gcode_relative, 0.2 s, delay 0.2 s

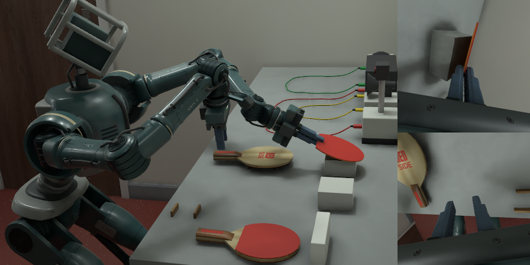R 470 -91 154, -2 26 -97, 9 -96 -26, 30. L 702 100 88, 89 1 -46, 46 1 89, 4. Base. Camera 871 -1484 723, -30 89 -35, 95 29 -7

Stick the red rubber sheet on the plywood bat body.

T2 G91 G1 X-22.2 Y2.1 Z12.0 A0.1 B0.1 C0.9 S0.3
